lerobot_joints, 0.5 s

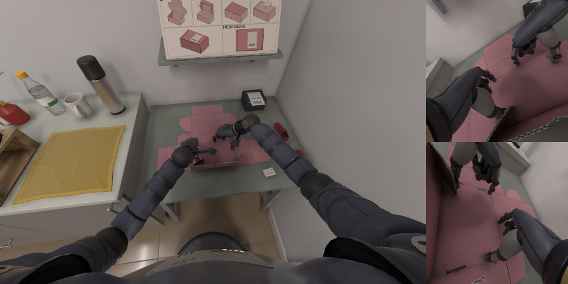R joints 35 18 -41 71 55 -59 -35, 584 -78 16, 1 0 -100, 52 85 1, 57, tips 16 -4 124, 14 93 125, 6 44 70, -10 41 62, -21 40 56. L joints 14 11 -38 99 -7 -65 49, 527 47 31, 13 -15 -98, -99 -6 -12, 51, tips 15 -3 125, 15 -93 125, 6 -44 74, -10 -40 66, -21 -39 59. Torso joints 769. Base. Head -3 54. Camera 117 -3 671, 59 -3 -81, -5 -100 0
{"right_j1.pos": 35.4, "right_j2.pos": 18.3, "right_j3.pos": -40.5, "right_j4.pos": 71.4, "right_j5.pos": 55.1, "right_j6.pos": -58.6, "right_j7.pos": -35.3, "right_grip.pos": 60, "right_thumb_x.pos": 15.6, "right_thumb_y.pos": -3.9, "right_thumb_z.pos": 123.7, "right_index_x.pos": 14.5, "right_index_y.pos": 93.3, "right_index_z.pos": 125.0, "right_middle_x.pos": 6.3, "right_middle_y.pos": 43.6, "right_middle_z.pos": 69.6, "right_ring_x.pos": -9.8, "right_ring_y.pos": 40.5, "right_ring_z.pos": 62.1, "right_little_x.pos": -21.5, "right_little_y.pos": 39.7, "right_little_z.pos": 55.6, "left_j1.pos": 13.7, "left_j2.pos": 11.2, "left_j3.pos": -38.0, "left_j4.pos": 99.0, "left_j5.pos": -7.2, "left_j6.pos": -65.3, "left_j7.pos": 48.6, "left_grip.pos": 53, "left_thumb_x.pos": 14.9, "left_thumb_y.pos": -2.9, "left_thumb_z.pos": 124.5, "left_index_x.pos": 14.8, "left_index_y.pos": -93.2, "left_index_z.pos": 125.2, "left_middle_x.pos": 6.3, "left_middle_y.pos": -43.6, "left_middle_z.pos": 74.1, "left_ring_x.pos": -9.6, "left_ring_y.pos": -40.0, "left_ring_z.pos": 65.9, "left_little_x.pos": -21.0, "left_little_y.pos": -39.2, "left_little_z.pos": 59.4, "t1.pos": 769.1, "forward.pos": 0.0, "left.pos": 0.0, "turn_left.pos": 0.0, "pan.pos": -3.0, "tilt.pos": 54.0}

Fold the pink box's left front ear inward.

{"right_j1.pos": 34.6, "right_j2.pos": 17.8, "right_j3.pos": -40.6, "right_j4.pos": 68.4, "right_j5.pos": 55.8, "right_j6.pos": -56.8, "right_j7.pos": -37.7, "right_grip.pos": 44, "right_thumb_x.pos": 15.6, "right_thumb_y.pos": 4.0, "right_thumb_z.pos": 124.7, "right_index_x.pos": 15.5, "right_index_y.pos": 90.0, "right_index_z.pos": 125.3, "right_middle_x.pos": 6.3, "right_middle_y.pos": 43.6, "right_middle_z.pos": 71.6, "right_ring_x.pos": -9.8, "right_ring_y.pos": 40.5, "right_ring_z.pos": 63.1, "right_little_x.pos": -21.1, "right_little_y.pos": 39.6, "right_little_z.pos": 58.1, "left_j1.pos": 18.3, "left_j2.pos": 10.5, "left_j3.pos": -44.5, "left_j4.pos": 96.4, "left_j5.pos": -5.6, "left_j6.pos": -72.5, "left_j7.pos": 52.9, "left_grip.pos": 57, "left_thumb_x.pos": 16.6, "left_thumb_y.pos": 1.5, "left_thumb_z.pos": 124.8, "left_index_x.pos": 14.8, "left_index_y.pos": -92.6, "left_index_z.pos": 125.7, "left_middle_x.pos": 6.3, "left_middle_y.pos": -43.7, "left_middle_z.pos": 74.2, "left_ring_x.pos": -9.6, "left_ring_y.pos": -39.9, "left_ring_z.pos": 65.9, "left_little_x.pos": -21.6, "left_little_y.pos": -39.2, "left_little_z.pos": 59.5, "t1.pos": 768.1, "forward.pos": 0.0, "left.pos": 0.0, "turn_left.pos": 0.0, "pan.pos": -3.1, "tilt.pos": 54.1}
